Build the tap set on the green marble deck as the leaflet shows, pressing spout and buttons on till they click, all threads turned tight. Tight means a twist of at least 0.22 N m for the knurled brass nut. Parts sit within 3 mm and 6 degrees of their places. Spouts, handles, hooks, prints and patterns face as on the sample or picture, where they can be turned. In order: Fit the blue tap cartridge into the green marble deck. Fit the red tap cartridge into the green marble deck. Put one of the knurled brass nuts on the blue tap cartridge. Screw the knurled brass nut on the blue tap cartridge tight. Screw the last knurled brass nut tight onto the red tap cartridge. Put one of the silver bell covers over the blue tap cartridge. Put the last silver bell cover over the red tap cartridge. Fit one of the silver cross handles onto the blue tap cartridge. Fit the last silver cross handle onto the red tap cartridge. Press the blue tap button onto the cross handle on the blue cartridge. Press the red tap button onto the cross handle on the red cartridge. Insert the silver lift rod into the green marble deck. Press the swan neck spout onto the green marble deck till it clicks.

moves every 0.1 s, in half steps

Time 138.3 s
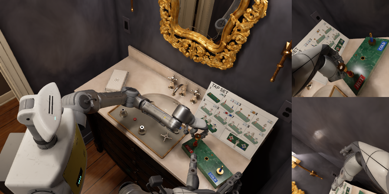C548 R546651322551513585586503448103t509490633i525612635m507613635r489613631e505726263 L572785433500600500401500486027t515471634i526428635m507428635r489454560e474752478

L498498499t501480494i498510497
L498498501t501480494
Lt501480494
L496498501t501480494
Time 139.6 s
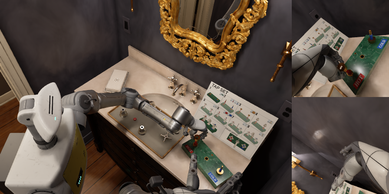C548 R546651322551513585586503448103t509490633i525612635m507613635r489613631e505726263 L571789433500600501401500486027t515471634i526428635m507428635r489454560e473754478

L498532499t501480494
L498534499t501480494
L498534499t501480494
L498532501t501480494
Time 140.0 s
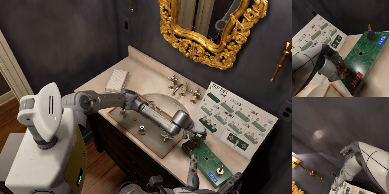C548 R546651322551513585586503448103t509490633i525612635m507613635r489613631e505726263 L572796433500600501401500486027t515471634i526428635m507428635r489454560e471756477

L498530501t501480494
L498526499t501480494
L498522499t500480494
L496516499t500480494
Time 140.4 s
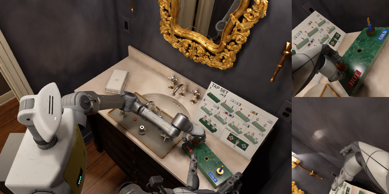C548 R546651322551513585586503448103t509490633i525612635m507613635r489613631e505726263 L572803433500600501401500486027t515471634i526428635m507428635r489454560e470758476

L496508499t500480494
L498504499t500480494
Lt500480494
Lt500480494
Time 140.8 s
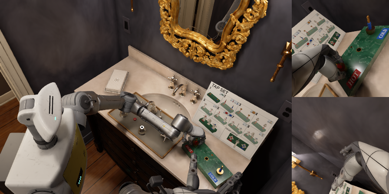C548 R546651322551513585586503448103t509490633i525612635m507613635r489613631e505726263 L572804433500600501401500486027t515471634i525428635m507428635r489454560e470759475

Lt500480494
Lt500480494
L496498499500524500500t500483495i499508498m500509497
L496498499500568500500t499485496i499507498m500508497
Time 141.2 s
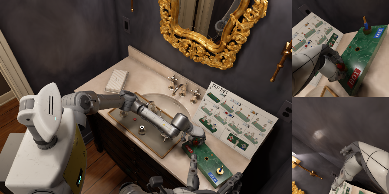C548 R546651321551513585586503448103t509490633i525612635m507613635r489613631e505726263 L572804433500600501400500500027t515471634i525428635m506428635r489454560e469758477

L496498501500596500500t499486496
L496498501498602501500t499487497i499506499m501508498
L498500501498602501500t499489497m501507498
L498500501500598500500t499489497i499506499
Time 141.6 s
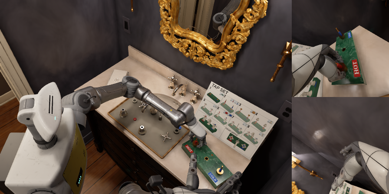C548 R545650322551513585585502448103t509490633i525612635m507613635r489613631e505726263 L572804434500600501427500568028t515471634i526427635m507427635r489454560e474740487

L499498502500598500500t499489498
L499498502499604502500t499489498
L499498502499608502500t499490498
L500498500499610502500t499490497
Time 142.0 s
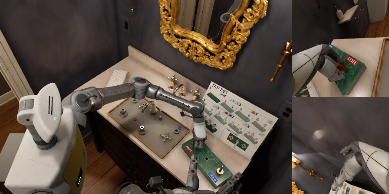C548 R546651321551513585585503448103t509490633i525612635m507613635r489613631e505726263 L572804434501600501494499600028t515471634i526427635m508427635r489454560e488733478

L498500499499604502500t499492498i499505499m500505499
L498498499499562502500t500497500i500502500m500502500
L498498499501512502500t500501500i500499500m500499500
L496498501502454501500
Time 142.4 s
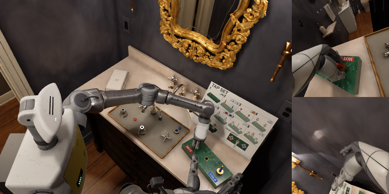C548 R546651321551513585586503448103t509490633i525612635m507613635r489613631e505726263 L572804434500600499529500596029t515472634i526427636m508426636r489454560e499731465

L495500503502412501500t500501500i500499500m500499500
L493498504500394500500i500499500m500498500e420510591
L495496503499392498500t500503500i500497500m500497500
L494496498499396498500i499497500e432514557
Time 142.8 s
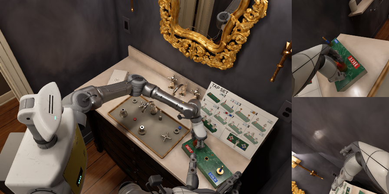C548 R545650322551513585586502448103t509490633i525612635m507613635r489613631e505726263 L572804434499600502460498591034t515473634i526423636m508423636r489454560e484733483

L496498493499402498500m500498499e435560522
L499498491499402498500e438594491
L497496495499398496500i500501500m500500499r500501503e449602468
L497496497501392496500t501496500i500504500m499505500r500503511
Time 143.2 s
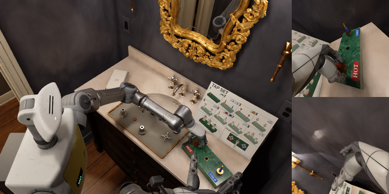C548 R546651322551514585586503448103t509490633i525612635m507613635r489613631e505726263 L572804434499600500405499532037t514475634i525422636m508422635r489454562e471748484

L499496498501390496500t501495500i500506500
L499496496501414496500i500506500
Lt501496500i500501500m499500500
L498498499502520499500t500497499i500502499m500502499
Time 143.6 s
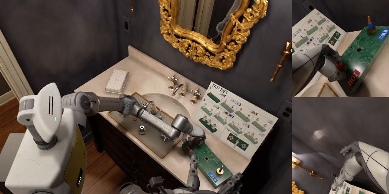C548 R546651321551513585586503448103t509490633i525612635m507613635r489613631e505726263 L572804433500600500401500487030t515472634i525426636m506425635r489457571e469761473

L497498503502572501500t500493498i500503498m500505498r500499498
L497498503500600500500t501490497i499506498m500506498r500500497
L499498504498606499500t500490498r500500497
L499496504498604499500t500491498r500500497
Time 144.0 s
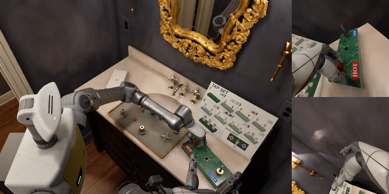C548 R545650322551513585586502448103t509490633i525612635m507613635r489613631e505726263 L571805433500600501411499547028t515470634i525427635m507426635r489456568e471747484

L501496504500600500500t500491498r500500497
L503496505500598500500t500491498r500500497
L503496503498604501500t500491498r500499497
L504496501498610501500t500491498r500499497
